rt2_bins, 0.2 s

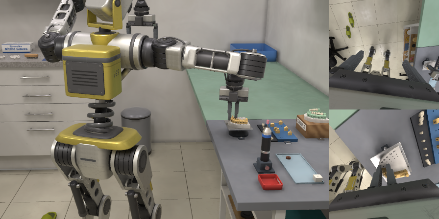R 278 -434 70, 0 0 -100, 6 -100 0, 13. L 404 -2 334, 0 0 -100, 0 -100 0, 110. Base. Camera -1240 -626 612, 90 29 -32, 30 -95 0

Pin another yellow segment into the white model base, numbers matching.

0 128 128 128 128 128 128 190 128 128 128 128 128 128 0 128 128 128
